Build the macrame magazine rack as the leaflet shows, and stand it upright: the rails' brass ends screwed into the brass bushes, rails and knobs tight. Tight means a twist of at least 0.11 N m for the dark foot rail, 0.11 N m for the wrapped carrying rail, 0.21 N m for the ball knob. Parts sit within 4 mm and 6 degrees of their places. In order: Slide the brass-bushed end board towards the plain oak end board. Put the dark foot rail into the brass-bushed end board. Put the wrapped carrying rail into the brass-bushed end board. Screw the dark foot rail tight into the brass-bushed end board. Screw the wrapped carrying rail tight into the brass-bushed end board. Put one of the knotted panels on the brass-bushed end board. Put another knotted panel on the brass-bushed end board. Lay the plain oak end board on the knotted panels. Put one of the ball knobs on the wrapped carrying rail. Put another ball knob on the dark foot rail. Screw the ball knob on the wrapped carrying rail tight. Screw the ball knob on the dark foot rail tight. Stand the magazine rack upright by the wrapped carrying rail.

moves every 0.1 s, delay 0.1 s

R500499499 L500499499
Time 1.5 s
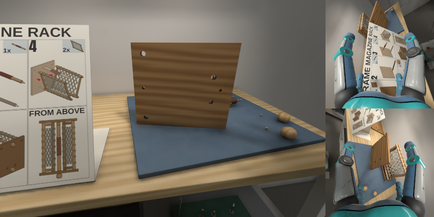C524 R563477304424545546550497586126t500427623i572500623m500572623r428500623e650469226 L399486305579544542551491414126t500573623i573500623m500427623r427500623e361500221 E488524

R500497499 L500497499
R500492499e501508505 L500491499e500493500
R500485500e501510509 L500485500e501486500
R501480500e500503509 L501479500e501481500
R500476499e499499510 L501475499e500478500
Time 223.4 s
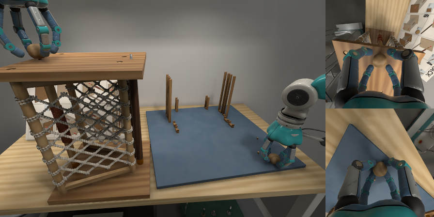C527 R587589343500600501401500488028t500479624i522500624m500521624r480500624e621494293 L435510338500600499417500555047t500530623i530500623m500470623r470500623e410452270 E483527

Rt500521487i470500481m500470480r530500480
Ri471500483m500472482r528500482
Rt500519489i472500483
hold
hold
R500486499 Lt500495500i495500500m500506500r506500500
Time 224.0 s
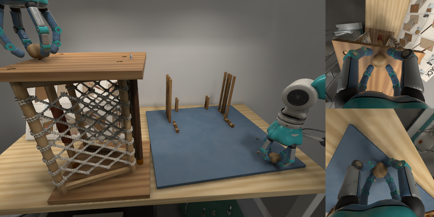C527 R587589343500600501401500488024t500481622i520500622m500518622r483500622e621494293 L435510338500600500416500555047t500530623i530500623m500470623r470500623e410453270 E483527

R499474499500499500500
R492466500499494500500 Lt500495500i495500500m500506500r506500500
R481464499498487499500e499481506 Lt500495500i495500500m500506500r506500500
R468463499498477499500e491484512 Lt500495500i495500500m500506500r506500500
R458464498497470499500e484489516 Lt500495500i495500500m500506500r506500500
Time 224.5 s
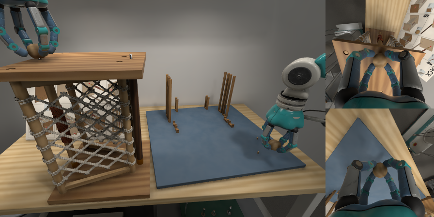C527 R581574343501600499403501474024t500481622i520500622m500518622r483500622e622487294 L435510338500600500416500555033t500523623i524500623m500477624r478500624e410452270 E483527

R453464498497466499500e480490518 Lt500495500i495500500m500506500r506500500
R453463498497464499500 Lt500496498i494500498m500507497r507500497
R453462498498464500500 Lt500488494i483500491m500518490r518500490
R454461498500464501500 L500498499500503500500t500481489i473500483m500528482r528500482
R455459498500464502500 L500498499500521500500t500479488i471500482m500529481r530500480
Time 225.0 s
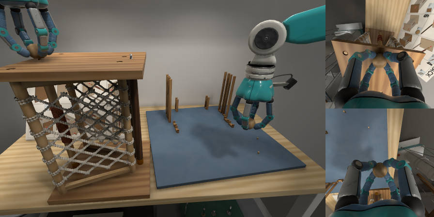C527 R556555342504600497439500421024t500481622i520500622m500518622r483500622e612481303 L435511338500600499417500555025t500520623i520500623m500481623r481500623e410453270 E483527

R456458498500464502500 L500497498500541500500t500480489r529500481
R456459498501465503500 L500496498500551500500t500481489
R455459498501466503500 L500496499500553500500
R455460498501467502500e468484513 L500496499501553500500
R455460498500469502500e465483512 L500497499501553500500e498502499
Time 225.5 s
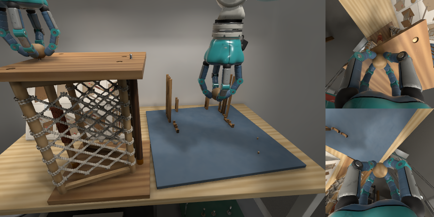C527 R532533342501600500501500400024t500481622i520500622m500518622r483500622e598474310 L435511338500600499482501598024t500519622i519500622m500481623r482500623e410454270 E483527

R454461498500471502500e462484510 L500497499500553500500
R454462499500473501500 L500497499500553500500
R453463499501475501500 L500497499500553500500
R452463499501477501500 L500497499500553500500
R454467499500479500500 L501497499500552500500
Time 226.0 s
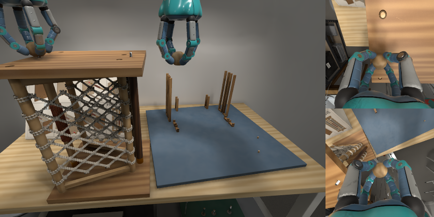C527 R506512341499600500551501414024t500481622i520500622m500518622r483500622e577464315 L435510338500600499572501569024t500519622i519500622m500481623r482500623e409455270 E483527

R457472500500481500500 L501497499500552500500
R461478499500483500500 L500497499500553499500
R467485499500486500500 L501497499500553500500
R477497499501490500500 L501497499500553500500
R486506499501494500500 L501497499500553500500
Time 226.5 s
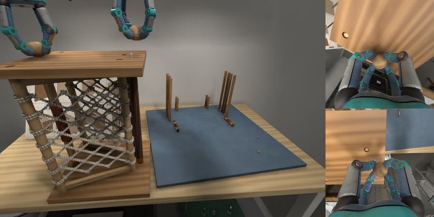C527 R485501342500600499575500434024t500481622i520500622m500518622r483500622e552458314 L435510338499600499598500478024t500519622i519500622m500481622r482500623e409457270 E483527

L501497499500553500500
R499501499500499501500 L501497498500553499500
L501497498500553499500
L501497499500553500500
L501497499500553500500
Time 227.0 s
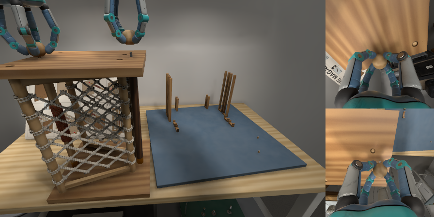C527 R482503342500600500578500437024t500481622i520500622m500518622r483500622e549460313 L435510338500600500535500406024t500519622i519500622m500482622r482500623e408458270 E483527

L501497498500549500500
L501497498500531500500
L501497499500511500500
hold
hold
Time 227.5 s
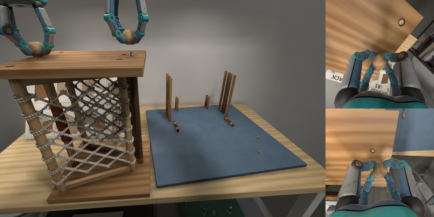C527 R482503342500600500578500437024t500481622i520500622m500518622r483500622e549460313 L435510338500600500479499402024t500519622i519500622m500482622r482500623e408459270 E483527

hold
hold
L501496498
L501495498
L501495498
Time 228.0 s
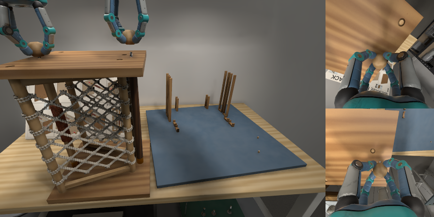C527 R482503342500600500578500437024t500481622i520500622m500518622r483500622e549460313 L435510338500600499479499402024t500519622i519500622m500482622r482500623e408459270 E483527

hold
hold
R501499498
R501501498
R501502497
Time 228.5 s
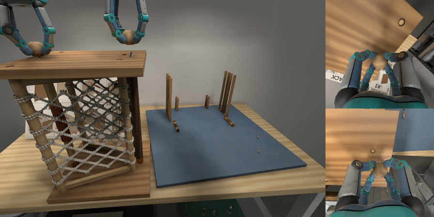C527 R482503342500600500578500437024t500481622i520500622m500518622r483500622e549460313 L435510338500600500479499402024t500519622i519500622m500482622r482500623e408459270 E483527

R501503496e501499501
R501503497
R501503497
R501504497
R501503498
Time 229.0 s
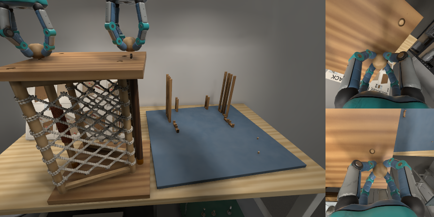C527 R483507341500600500578500437024t500481622i520500622m500518622r483500622e549461313 L435511338500600500479500402024t500519622i519500622m500482622r482500623e408459270 E483527

R501503498t500519489i473499484m501472483r527499483
R501502498
R501502498
R501502498i472499484m501472483r527499483
R501501498i472499484m501472483r527499483
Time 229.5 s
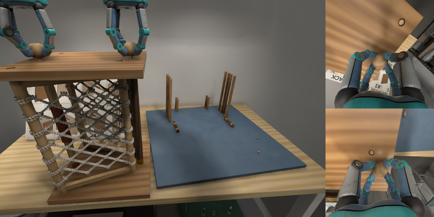C527 R483509341500600500578500437024t500481622i520500622m500518622r483500622e550462313 L435511338500600500479500402024t500519622i519500622m500482622r482500623e408459270 E483527

R501500498i473499484m501472483r527499483
Ri473499484m501472483r527499483
Ri473499484m501472483r527499483
Ri473499484m501472483r527499483
R501500498500510500500t500518490i475499486m501475485r525499485 Lt500489495i484500492m500517492r517500491
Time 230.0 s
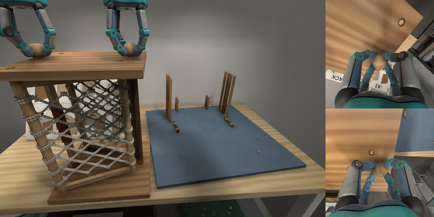C527 R483509341500600500578500437023t500481622i520500622m500518622r483500622e550462313 L435511338500600500479500402024t500519622i519500622m500482622r482500623e408459270 E483527

R501500498500531499500t500517491i476499488m501476487r524499487 L501495498500498500500t500499500i498500500m500502500r502500500
R501500498500548499500t500516491i478499488m502477487r522499487 L501495498500495500500t500501500i501500500m500499500r499500500
R501500498500554500500t500515492i478499489m502478488r522499488e502499500 L501496498500491500500t500502500i502500500m500498500r498500500
R502500498500555500500i479499489m502479489r521499489 L501497499500480500500t500503499i503500499m500497499r498500499
R502500498500555499500i479499490m502480489r520499489 L500498499500463500500t500505499i505500499m500495499r494500499
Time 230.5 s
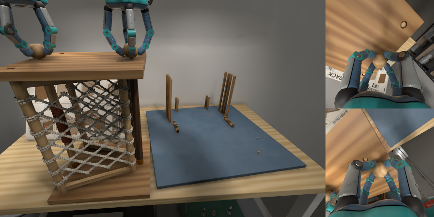C527 R483509341499600500519500402024t500481622i520500622m500518622r482500622e550462313 L435510338500600500490500400030t500522623i522500623m500478624r478500624e408459270 E483527

R501500498500554499500t500515493i480499490m502480490r520499489 L500499498500450500500t500505500i505500500m500495499r494500499
R502500498500554499500i480499490m502480490r520499489e499499500 L501499498500446500500t500503501m500496500
R502500498499555500500t500514493i480499490m502480490r520499489 L501499498500446500500r498500501
R502501498499556500500i481499490m502481490r520499489e502497500 L501499499500446500500r500500501
R502501497500555499500i481499490m502481490r520499489 L501498499500446500500
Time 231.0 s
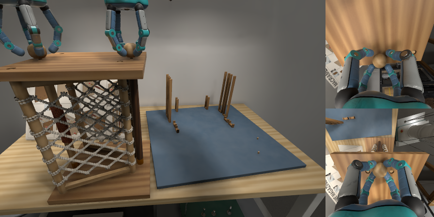C527 R483509341499600500427499432024t500481622i520500622m500518622r482500623e550462313 L435510338500600500574500433040t500527623i527500623m500473623r472500623e408458270 E483527

R501501497500554499500i481499491m502481490r520499490 L501498498500446500500
R501501497499554499500i481499491m502480490r520499490 L500498498500446500500
R501501497499554500500i481499491m502481490r520499490 L500498499500446500500e502494500
R501501497499554500500i481499491m502481490r520499490e500497500 L500498499500446501500
R501501497499555499500i481499491m502481491r520499490 L501498498500445501500
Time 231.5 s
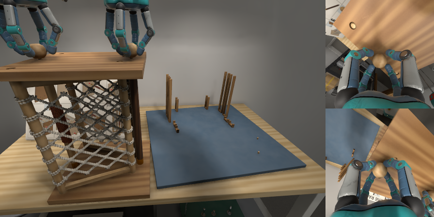C527 R483509341499600500403499526024t500481622i520500622m500518622r482500623e550461313 L435510338500600499596500527040t500527623i527500623m500473623r473500624e409456270 E483527

R501501497499555499500i481499491m502480490r520499490 L501498498500446500500
R500501497499555500500i481499491m502480490r520499490 L500498499500446500500
R500501497500554500500i481499491m502480490r520499490 L500498499500446500500
R500501497500555499500i481499491m502481490r519499490e500498499 L501498499501445500500
R500501497499555499500i481499491m502481490r519499490 L500498499500445501500
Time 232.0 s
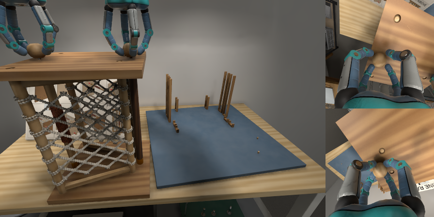C527 R483509341500600501470499596024t500481622i520500622m500518623r482500623e550460313 L435509338500600499528501596040t500527623i527500623m500473623r473500624e409455270 E483527

R500501497499555500500i481498491m502481490r519498490 L500498499500446500500
R500501497499554500500i481498491m502481490r519498490e501496499 L501498499500447500500
R500501497500554500500i481498491m502481491r519498490 L500498498500446500500
R500501498500555500500i480498490m502481490r519498490 L500498499500445500500
R500501498499555500500i481498490m502481490r519498490 L500499499500446500500
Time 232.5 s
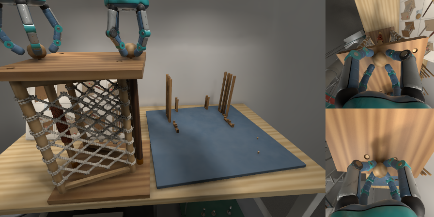C527 R483509341500600501565499576024t500481622i520500622m500518622r482500622e550457313 L435509338500600499433501574040t500527623i527500623m500473623r473500624e410453270 E483527

R500501498499555500500i481498490m502481490r519498490 L500499499500446501500
R500501498500554500500i481498490m502481490r519498490e499497500 L500498499500446501500
R500501498500544500500i481498490m502481490r519498490 L501498499500446500500
R500501498500524500500i481498490m502481490r519498490 L501498499500446500500
Ri480498490m502481490r519498490 L500499499500445500500
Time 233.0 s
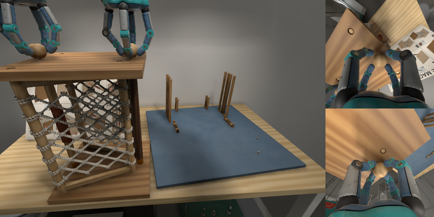C527 R483509341500600500600500497024t500481622i520500622m500518622r483500622e550456313 L435509338500600499402500482040t500527623i527500623m500473623r473500624e411451270 E483527

Ri481498490m502481490r519498490 L500499499500445500500
Ri481498490m502481490r519498490 L500498499500457500500
Ri481498490m502481490r519498490 L500498499500478500500
Ri480498490m502481490r519498490 L501498499500494500500
Ri481498490m502481490r519498490 L500499499500499500500
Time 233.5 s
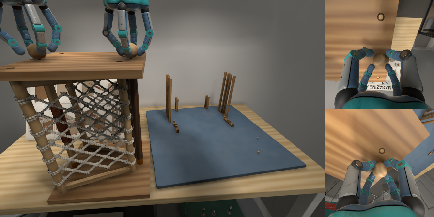C527 R483509341500600501600500494024t500481622i520500622m500518622r482500622e550456313 L435509338500600499437499422040t500527623i527500623m500473623r473500624e411449269 E483527

Ri481498490m502481490r519498490
Ri481498490m502481490r519498490 L500499499
Ri481498490m502481490r519498490
Ri481498490m502481490r519498490
Ri481498490m502481490r519498490 L500499499
Rt500515492i481498490m502481490r519498490 L500500499
Ri481498490m502481490r519498490
Ri480498490m502481490r519498490
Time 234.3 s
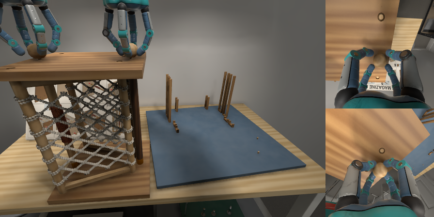C527 R483509341500600501600500494024t500481622i520500622m500518622r483500622e550456313 L435510338500600499437499422040t500527623i527500623m500473623r473500624e411449269 E483527

Ri480498491m502481491r519498491
R500499499i480498491m502481491r519498491
Ri480498490m502481490r519498490
R500499499i480498490m502481490r519498490
Ri480498490m502481490r519498490
Ri480498490m503481490r519498490
Ri480498490m503481490r519498490
Ri480498490m503481490r519498490
Ri480498490m503481490r519498490
Ri480498490m503481490r519498490
R500499499500499500500t500508497i490499496m501490496r510499496 L500498499t500495500i496500501m500504501r506500500
R501500499500498500500t500499500i499500500m500499500r501500500 L500497499
R501501498500495500500t500499500i501500500m500501500r499500500 L500496499t500495500i495500500m500505500r507500499
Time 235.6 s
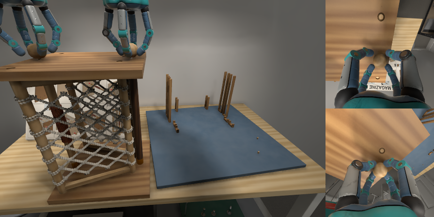C527 R483509341500600500600500495024t500481622i520500622m500519623r482500623e549456313 L435510338500600499437499422039t500526623i526500623m500474623r474500624e411449269 E483527

R501501498500490500500t500498500i502500500m500503500r497500500 Lt500495500i494500500m500506500r507500500
R500500499500478500500t500497500i503500500m500504500r496500500 Lt500495500i494500500m500506500r502500500
R500498499500461501500t500495500i505500500m500506500r493500500 L501499498i494500500m500506500
R501498499500450501500r494500500 Lt500496498i494500497m500506497r508500497
R501499499500447500500t500497500m500504500r495500500 Lt500491495i487500493m500514493r517500492
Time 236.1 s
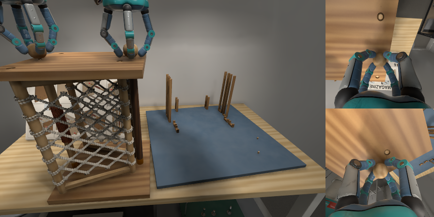C527 R483510341500600500595500530034t500476623i524500623m500523623r478500623e550457313 L435509338500600499437499422028t500520624i520500624m500479624r479500624e411449269 E483527

R500498499500446500500e498501500 Lt500485492i480500489m500521488r524500487
R500498499500446500500 Lt500485492i479500489m500522488r524500487
R501498499500446501500 L501499498500512500500t500487493i482500490m500519490r521500489
R501499499500446501500 L501499499500535500500t500489495i484500492m500517492r519500491
R500498499500446500500e500500499 L501499499500550500500t500487494i482500491m499519490r521500489
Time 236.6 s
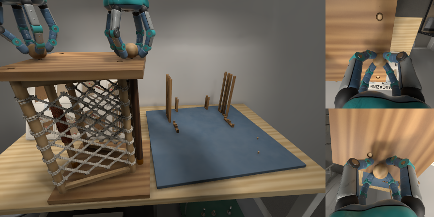C527 R483510341500600500526500597040t500473623i527500623m500527623r473500623e550459313 L435509338500600499432499427025t500519623i519500623m500481623r480500623e411449269 E483527

R500498499500446500500 L501499498500555500500t500486493i480500490m499521489r523500488
R500498499500445500500t500499500 L501499498500556500500m499521489
R501499499500446501500 L501499499500556500500m499521489
R501498499500446501500 L501499498500556500500m499521489
R501498498501446500500e501500500 L501499498500556500500
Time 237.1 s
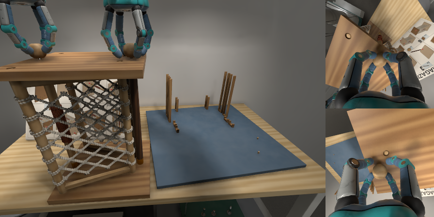C527 R483510341500600500431500573041t500473623i527500623m500527623r473500623e550461313 L435509338500600499401500517025t500519623i519500623m500481623r481500623e410451269 E483527

R500498498501446500500 L501499498500556500500
R500498499500446500500 L501499498500556500500
R500498499500446500500 L501499498500556500500
R500498499500446501500e500500500 L501499498500556500500
R501498498500446501500 L501499498500556500500
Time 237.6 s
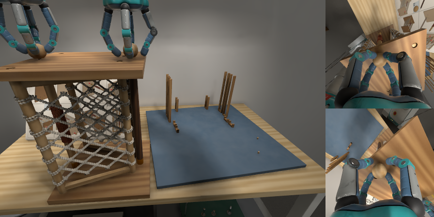C527 R483509341500600500402500480041t500472623i527500623m500527623r473500623e550462313 L435509338500600500465500594025t500519623i519500623m500481623r481500623e409454269 E483527

R501498499500446500500 L501499498499555500500m499520489
R501498499500446500500 L501499498499555500500m499520489
R500499498500445501500e501499500 L500499498500556500500m499520489
R500498498500446501500 L500499498500556500500m499521489
R500497499501446500500 L500499498500556500500m499521489
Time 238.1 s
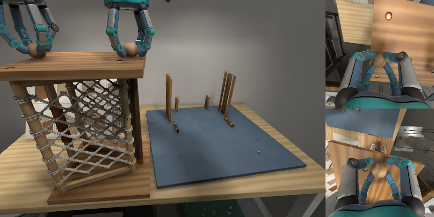C527 R483509341500600499466499406041t500472623i527500623m500527623r473500623e550462313 L435509338499600500563501577025t500519623i519500623m500481623r481500623e409455270 E483527

R500499499501446500500 L500500498500556500500m499521489
R501498499500446501500 L500499498499555500500m498521489
R501498499500445501500 L500499498499555500500m498521489
R501498499500445500500e499500500 L500500498500556500500i480501489m498521489
R500498498500458500500 L500500498500556499500i480501489m498521489
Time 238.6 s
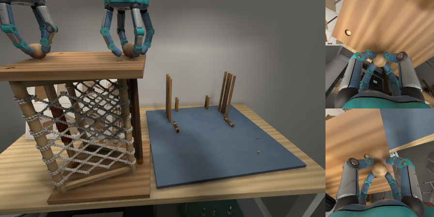C527 R483509341500600500561500421041t500472623i527500623m500527623r473500623e550463313 L435509338499600499599500485025t500519623i519500623m500481623r481500623e409457270 E483527

R500498498500480500500 L500500498499556500500i480501489m498521489
L500500498500556500500i480501489m498521489r522501488
L500499498500555500500i480501489m498521489r522501488
L500499498500555500500m498521489
L500500499499556500500m498521489r523501488
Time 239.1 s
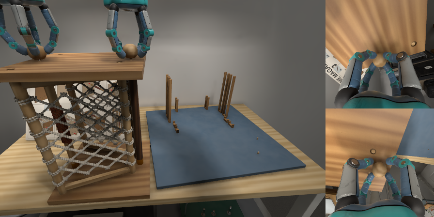C527 R483510341500600500587499450041t500472623i527500623m500527623r473500623e549463313 L435510338500600500536500407025t500519623i519500623m500481623r481500623e408459270 E483527

L500500499499544500500i480501490m498521489r523501488
L501499498500521500500i480501490m498521489r522501488
Li480501490m498521489r522501488
Li480501490m498521489r522501488
Li480501489m498521489r522501488
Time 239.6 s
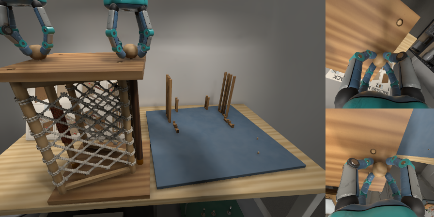C527 R483510341500600500586499450041t500472623i527500623m500527623r473500623e549463313 L435510338500600499477499403025t500519623i519500623m500481623r481500623e408459270 E483527

R500497500t500504500i495500500m500495500r505500500 Lt500493497i490500495m499511495r512500495
R499495501 L500499499500498500500t500501500i499500500m500501500r501500500
R499495500t500504500i495500500r505500500 L500499499500494500500t500502500i501500500m500499500r499500500
R500496499t500504500i495500500m500495500r505500500 L501500499500489500500t500503500i502500500m500498500r498500500
Rt500504500i495500500m500495500r505500500 L501500499500477500500t500503500i503500500m500497500r497500500
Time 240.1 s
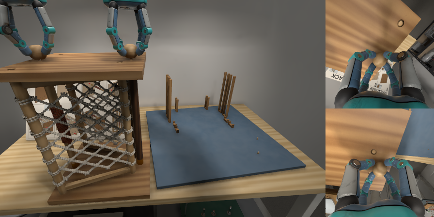C527 R482508342500600500586499450033t500477623i522500623m500523623r477500623e549463313 L435510338500600499483499402029t500521623i520500623m500479623r479500624e408459270 E483527

R500498500t500504500i495500500m500499500r503500500 L500499499500461500500t500506500i507500500m500494500r494500500
Rt500501500i498500499m500498499 L500498499500449501500i506500500m500494499r494500499
Rt500505497i490500495m500489495r511500495 L500498499500446501500m500496500r496500499
Rt500510495i483500491m500481491r519500491 L501499499500446500500m500499500
Rt500514493i479500488m500477488r524500487 L500499499501446500500
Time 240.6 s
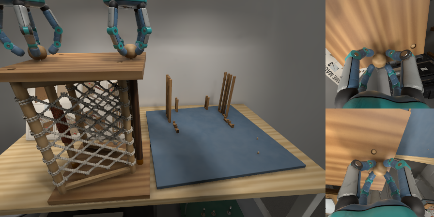C527 R482508342500600499586499450028t500480622i520500623m500521623r479500624e548463313 L435510338499600499559499419041t500527623i527500623m500472623r473500623e408459270 E483527

R500499499501512500500i480500489m500478489r523500488 L500498499501445500500
R500499499501534500500t500512494i480500490 L500498499500445500500
R500499499500550500500e502497499 L500499499500446500500r501500500
R500499499500555500500 L500499499500446500500e501495499
R500499499500556500500 L500499499500445500500
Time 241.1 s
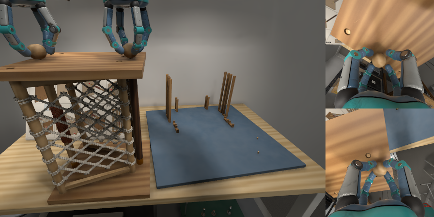C527 R482508342500600500548500412026t500481622i519500622m500520623r480500623e549462313 L435510338500600499600500508041t500527623i527500623m500473623r472500623e408458270 E483527

R500499499500555500500 L500497499500445501500
R500499499500555499500 L500499499500446501500
R499499499500555499500 L500499499500446500500
R499499499500556500500e499497500 L500499499500445500500
R499499500500556500500 L500499499501446500500
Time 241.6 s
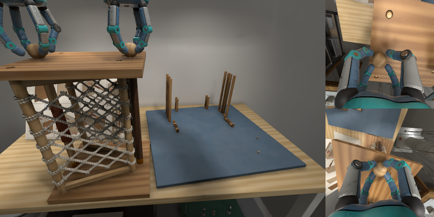C527 R482508342500600500449500414026t500481622i519500623m500520623r480500623e549461313 L435510338500600499545501589041t500527623i527500623m500473623r473500623e409455270 E483527

R499499500500556500500 L500499499501446500500
R499499500500555499500 L499499499500446500500
R499499500500555499500e499498499 L500499500500445500500
R499499500500555500500 L501499500500446500500
R500499500500556500500 L500499499500445500500
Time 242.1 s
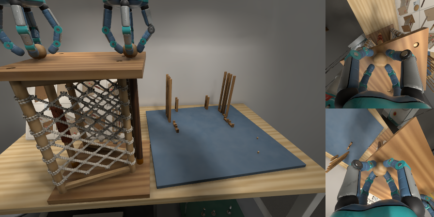C527 R482508342500600500400500500026t500481622i519500623m500520623r480500623e549461313 L435510338500600500447500585041t500527623i527500623m500473623r473500623e409454270 E483527

R500499500500556500500e500497500 L500499499500445500500
R500499500500556499500 L500498500500446500500
R500499500500555499500 L500499500499446500500
R500499500500556500500 L500499499500445500500
R500499500500556500500e499496500 L500499499500445500500
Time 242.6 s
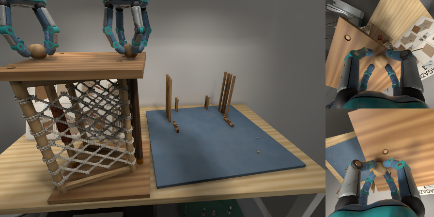C527 R482508342500600500449500586026t500481622i519500623m500520623r480500623e549459313 L435510338500600499400500499041t500527623i527500623m500473623r473500623e410452270 E483527

R500499500500555500500 L500498499500446500500
R500499500500556499500 L500499499500446500500
R500499500500556500500 L501499500500458500500
R500499500500555500500e499496500 L500499500500479500500
R501499500500555500500
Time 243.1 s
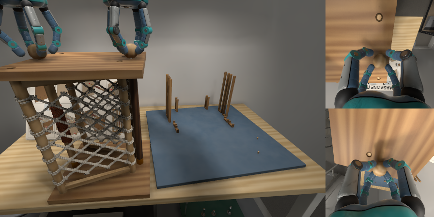C527 R482508342500600500549500587026t500481622i519500623m500520623r480500623e549458313 L435510338500600499437500422041t500527623i527500623m500473623r473500623e411450269 E483527

R501499500500556499500 L500498499
R500499500500556499500
R500499499500555500500e500495499
R501499499501543500500
R500499499500522500500i480501490m499479489r522501488
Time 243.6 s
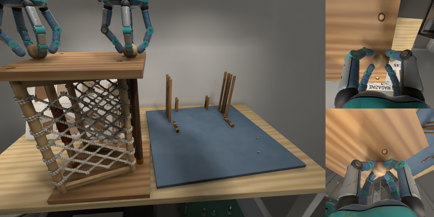C527 R482508342500600500600500505026t500481622i519500623m500520623r480500623e549456312 L435510338500600499438499422041t500527623i527500623m500473623r473500623e411450269 E483527

R500499499500506500500i480501490m499479489r522501488
Ri480501490m499479489r522501488
Ri480501490m499479490r522501488
R500499499500499500500t500506498i490501496m499489496r512501495 Lt500495500i495500500m500505500r504500500
R500499499500498500500t500501500i499500500m500499500r501500500 L500497498
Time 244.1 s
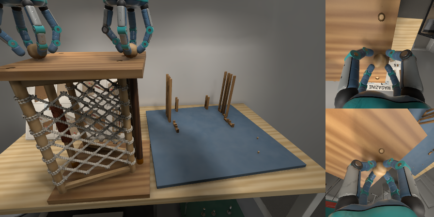C527 R482508342500600500600500494026t500481622i519500623m500520623r480500623e549455312 L435510338500600500438500422041t500527623i527500623m500473623r473500623e411450269 E483527

R500499499500494500500t500499500i501500500m500501500r499500500 Lt500495500i495500500m500505500r504500500
R500499499500490500500t500497500i502500500m500502500r498500500 Lt500495500i495500500m500505500r504500500
R500500500500478500500t500496499i503500499m500503499r497500499 Lt500495500i495500500m500505500r504500500
R501499499500461501500t500495500i506500500m500505500r495500500 Lt500495500i495500500m500501500r502500500
R501498499500450501500r495500500 Lt500501500i495500500m500500499r499500500
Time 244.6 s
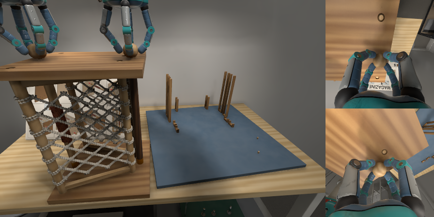C527 R482508342500600500598500521033t500477622i522500623m500523623r476500623e548456312 L435509337500600500438500422028t500520623i520500623m500478624r478500623e411449269 E483527

R501498499500447500500m500503500r497500500e500501500 L501499499t500496498i494500498m500508497r506500498
R500499499500446500500t500498501 Lt500490495i487500493m500517492r515500493
R499498499500446501500 Lt500488494i486500492m500518492r518500492
R500499499500446501500 L500499499500512500500t500489495m500516493
R501498499501446500500e501501500 L500498499500532500500r516500493
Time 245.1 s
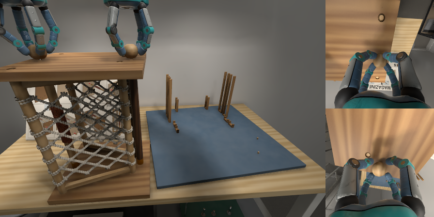C527 R482508342500600500535501594041t500473623i527500623m500527623r472500623e549458313 L435510338500600499436500423025t500518623i518500623m500479623r479500623e411450269 E483527

R500498498500446500500 L500498499500546500500
R500498499500446500500 L500499499500551500500
R500499499500446501500 L501499499500552500500
R501499499500446501500e502500500 L501499499500553500500
R501498499500446500500 L501499499500552500500i486500493m499517493r517500493
